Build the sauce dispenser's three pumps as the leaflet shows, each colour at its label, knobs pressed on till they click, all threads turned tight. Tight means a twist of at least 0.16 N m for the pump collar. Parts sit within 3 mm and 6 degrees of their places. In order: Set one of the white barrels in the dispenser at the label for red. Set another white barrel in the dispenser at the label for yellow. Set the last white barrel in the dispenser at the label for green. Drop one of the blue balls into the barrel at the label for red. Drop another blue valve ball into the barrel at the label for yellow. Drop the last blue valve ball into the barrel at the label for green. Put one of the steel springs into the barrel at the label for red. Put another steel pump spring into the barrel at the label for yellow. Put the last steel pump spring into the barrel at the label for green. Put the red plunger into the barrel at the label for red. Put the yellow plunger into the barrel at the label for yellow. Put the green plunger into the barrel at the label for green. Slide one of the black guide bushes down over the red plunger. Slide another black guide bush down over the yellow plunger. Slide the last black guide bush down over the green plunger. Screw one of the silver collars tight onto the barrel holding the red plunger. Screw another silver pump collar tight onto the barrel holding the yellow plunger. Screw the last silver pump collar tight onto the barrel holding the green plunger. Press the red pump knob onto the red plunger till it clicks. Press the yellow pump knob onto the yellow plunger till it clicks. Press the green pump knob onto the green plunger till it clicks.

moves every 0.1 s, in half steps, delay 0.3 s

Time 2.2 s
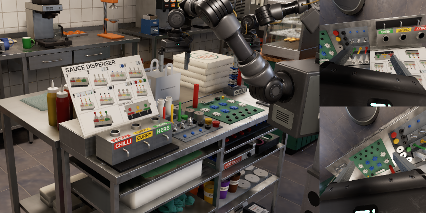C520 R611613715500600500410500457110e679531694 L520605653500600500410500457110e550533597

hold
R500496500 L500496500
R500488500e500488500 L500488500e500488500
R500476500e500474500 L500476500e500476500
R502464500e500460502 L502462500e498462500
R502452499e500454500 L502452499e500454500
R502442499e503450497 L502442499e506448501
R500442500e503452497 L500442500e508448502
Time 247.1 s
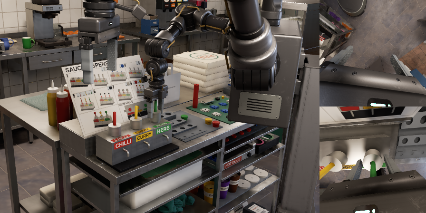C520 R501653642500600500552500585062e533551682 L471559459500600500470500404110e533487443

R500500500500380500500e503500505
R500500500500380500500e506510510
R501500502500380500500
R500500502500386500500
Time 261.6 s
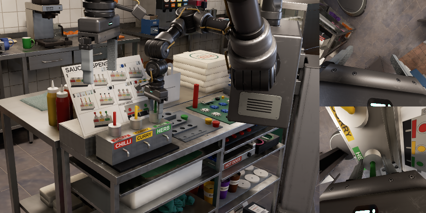C520 R501655643500600500447500585051e534554683 L471559459500600500471500404110e533488443

R500500500500622500500e504512507
R500500500500622500500
R500500500500624500500
R500500500500622500500
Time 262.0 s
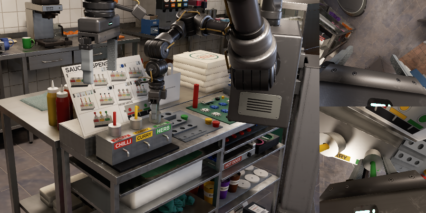C520 R501655642500600500527500596051e535557684 L471559459500600500470500404110e533488443

R500500500500622500500e503514503
R500500500500624500500
R502500500500622500500e500494500
R502500500500622500500e499488498
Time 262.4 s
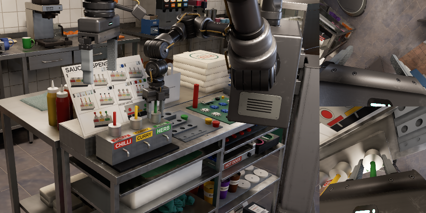C520 R501655642500600500589500546051e536560685 L471559459500600500470500404110e533488443

R502500500500622500500
R502500500500622500500
R502500500500622500500e498498500 Le500502500
R502500500500602500500
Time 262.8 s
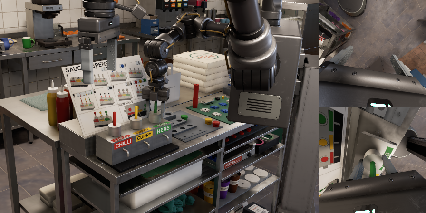C520 R501655642500600500594500466051e536560685 L471559459500600500471500404110e533488443

R502500500500570500500e499490498
R502500500500540500500
hold
hold
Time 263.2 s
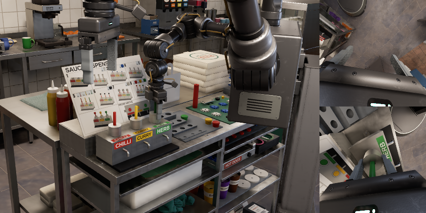C520 R501655642500600500547500412051e536561685 L471559459500600500470500404110e533488443

R502500500500502500515
hold
hold
hold
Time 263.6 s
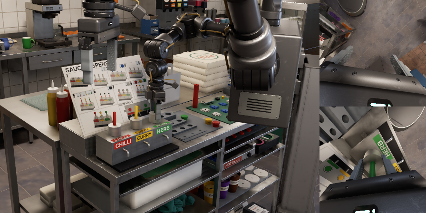C520 R501655642500600500537500407051e536560685 L471559459500600500470500404110e533488443

hold
R500488500
R500468500
R498434500e504440499
R500402500500498500500e509404496
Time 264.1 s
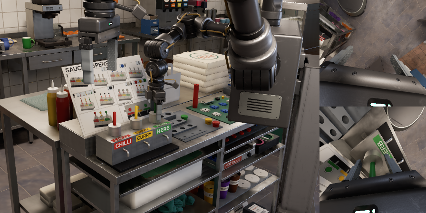C520 R502655643500600500536500407066e536560685 L471559459500600500470500404110e533488443

R521408514500476500500e528406511
R555446536500442500497e553446536
R586496561500412498500e574488560
R599532574500400500500e586516567
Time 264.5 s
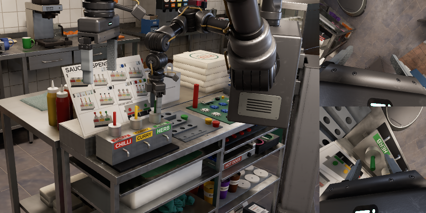C520 R501644643500600500536500407066e537550685 L471559460500600500470500404110e533488443

R608556581500394500500
R613566582500392500500
R610566577500390498500
R602562569500392498496
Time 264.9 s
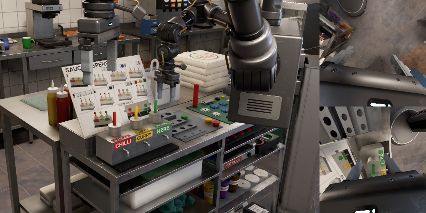C520 R515639652500600500576500435063e550545695 L471559459500600500470500404110e533488443

R596556568502392500500
R598552570500392502500
R603556575500392500500
R603560573500398500500e641546515 Le500500498
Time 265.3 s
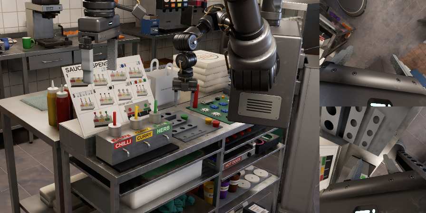C520 R536652667500600500600500503059e571554707 L471559460500600500470500404110e533488443

R603562573502398500500
R601558573502398500497
R587550563502404500500
R572540551500420500500
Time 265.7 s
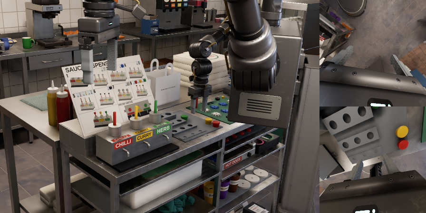C520 R555663681500600499574500567059e597563713 L471559459500600500470500404110e533488443

R551528536500440500500
R531518524500462500500
R517510513500480500500
hold
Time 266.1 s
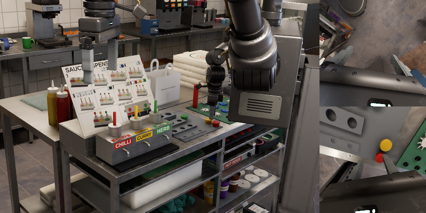C520 R573674694500600500521500598056e618567711 L471559459500600500470500404110e533488443

R502500500
hold
R500500500
hold
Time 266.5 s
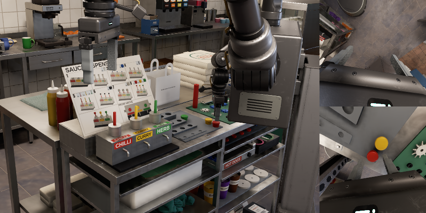C520 R578676697500600500503500600056e623567710 L471559459500600500470500404110e533488443

hold
hold
hold
R498500500
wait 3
R500512498
R503526497
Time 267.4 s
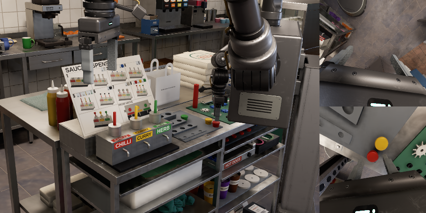C520 R578676697500600500503500600056e623567710 L471559459500600500470500404110e533488443

R503534497
R500532500
R500526500
R500518500
hold
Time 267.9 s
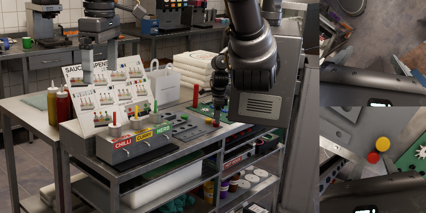C520 R578680697500600500503500600056e620568711 L471559459500600500470500404110e533488443

hold
R500500500
R500500500500498500475
hold
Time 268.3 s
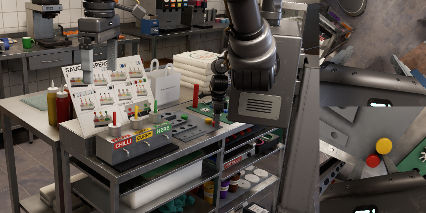C520 R578684697500600500503500600056e617569711 L471559459500600500470500404110e533488443

hold
hold
hold
R500500500500500500493
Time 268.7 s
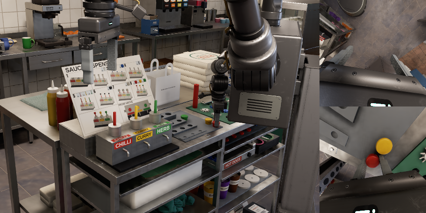C520 R578684697500600500502500600036e617569711 L471559459500600500470500404110e533488443

R500500500500500500504
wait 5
R500482500
R497462495
R479436478500498500500
R460424455500496500500
R435428430500492500500
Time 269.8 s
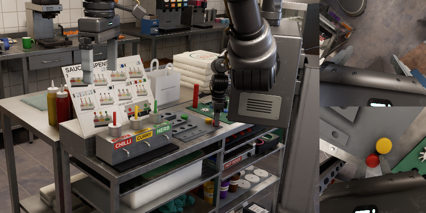C520 R578682697500600500502500600036e618569711 L471559460500600500470500404110e533488443

R417442413500490500500e403506509
R403452403500488500500e363508505
R402456399500488498500
R402454399500488500500
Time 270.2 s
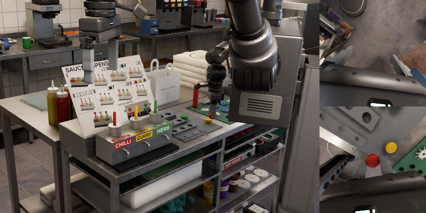C520 R569669687499600500499500600036e617567712 L471559459500600500470500404110e533488443

R408456398500488500500e336486473
R411456401500488500500e335464458
R413454404500488500500e341454443
R407452402498488500500e351436429
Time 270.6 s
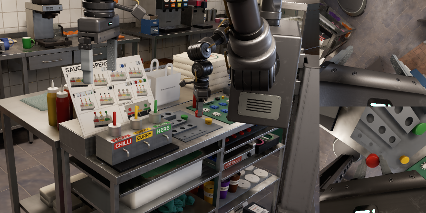C520 R550660668500600500491500600036e588567712 L471559460500600500470500404110e533488443

R404454399498488500500e362440418
R402454399500488500500e373444408
R403454401500488500500
R404454406500488500500
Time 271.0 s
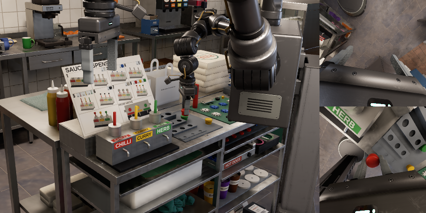C520 R532651649500600500482500598036e557559701 L471559459500600500470500404110e533488443

R407454413498490500500e425452411
R396454420500490502500e433442405
R387454426500488502500e441448400
R377454430500488502500e448464404
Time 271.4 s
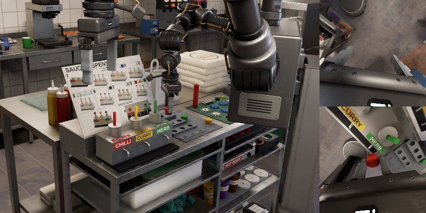C520 R513642630501600500475500597036e535550683 L471559459500600500470500404110e533488443

R374456437500488500500e454472404
R373458447500490502500
R381460456500490502500
R403468467500492502500
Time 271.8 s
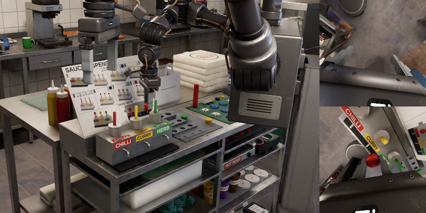C520 R491633615500600500467500595036e523540664 L471559459500600500470500404110e533488443

R427476478500494502500
R452484488500496502500
R468488494
hold
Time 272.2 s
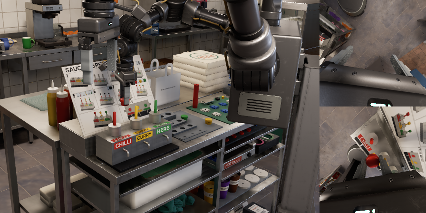C520 R470626607501600500461500592036e515537645 L471559459500600500470500404110e533488443

R495500503502500500500
hold
hold
hold
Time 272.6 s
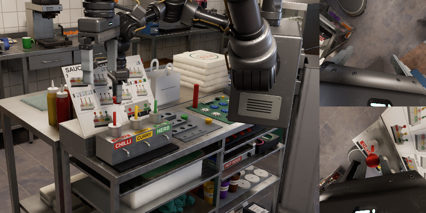C520 R464624605500600499460500592036e513536639 L471559459500600500470500404110e533488443

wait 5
R502500500
hold
hold
hold
R494518499
R486534497
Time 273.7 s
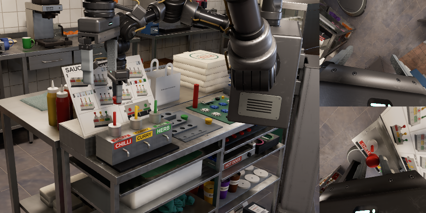C520 R464625606500600500460500592036e513536638 L471559459500600500470500404110e533488443

R487546495
R491540496
R496534499
R500526500
R500514500
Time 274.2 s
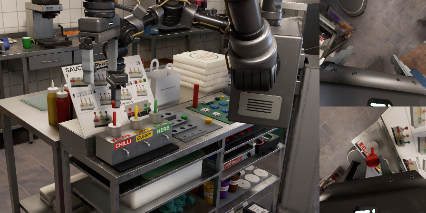C520 R462630605500600500460500592036e512540636 L471559459500600500470500404110e533488443

R500506500
R500500500498500500500
hold
hold
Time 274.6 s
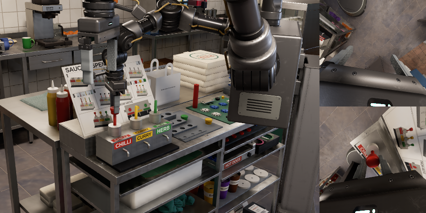C520 R462635605500600500460500592036e511544636 L471559459500600500470500404110e533488443

R500508500
R502514500
R500518500
R500520500
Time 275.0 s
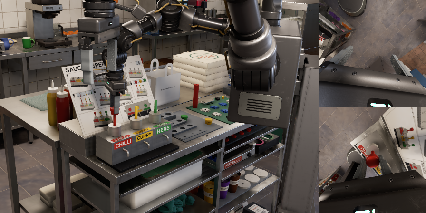C520 R462635605500600499460501592036e511544636 L471559459500600500470500404110e533488443

R500526500
R500532500
hold
hold
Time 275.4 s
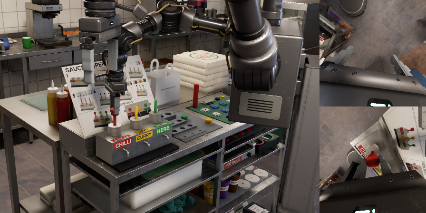C520 R462636605500600500460500592036e511545636 L471559459500600500470500404110e533488443

hold
R500514502
R500502502500500498516
R500500502
hold
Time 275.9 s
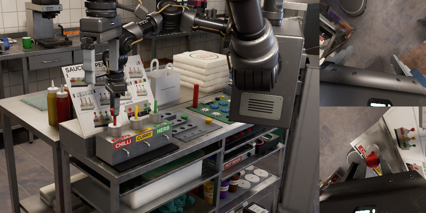C520 R462637604499600500460500592036e511546636 L472559459500600500470500404110e533488443

hold
R504494499
R502480499
R503464503
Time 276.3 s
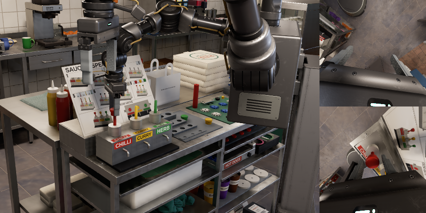C520 R461637605500600500460500592052e511546636 L470559459500600500470500404110e533488443

R523454522500498500500
R548458547500494500500
R574486574500492500500
R593518589500492500500
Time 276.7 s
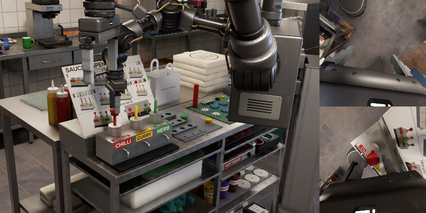C520 R462633604500600500460500592052e511543636 L471559459500600500471500404110e533488443

R603540598499492498500e554506623
R605544599499490498500
R602544596500490498500
R597546588500490500500
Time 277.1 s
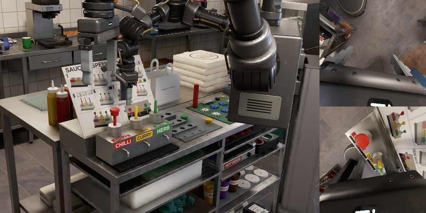C520 R474630616499600500456500590052e518538654 L471559459500600500470500404110e533488443

R597544590500492500500
R599542591500492500503
R605542599500490498500e591520589
R608542602500490498500e604526588
